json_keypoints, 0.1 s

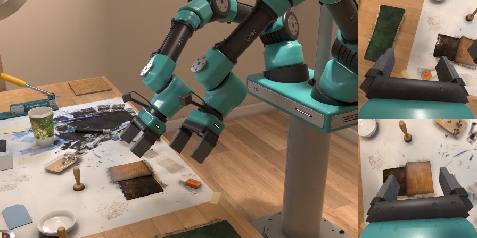R 806 157 87, 73 -2 -68, -5 -100 -2, 91. L 731 356 136, 72 16 -68, 7 -98 -16, 94. Camera 1167 1237 645, -39 -83 -39, -90 44 -3
{"right": {"points": [717.9, 159.9, 169.1, 808.5, 212.6, 88.5, 802.7, 101.6, 86.0]}, "left": {"points": [644.8, 336.3, 217.5, 735.0, 299.8, 126.9, 726.5, 412.0, 145.1]}}

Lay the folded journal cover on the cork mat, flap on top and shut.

{"right": {"points": [718.0, 167.8, 154.8, 810.4, 218.3, 73.8, 799.4, 104.9, 70.8]}, "left": {"points": [644.8, 336.3, 217.6, 735.0, 299.8, 127.1, 726.5, 412.1, 145.2]}}
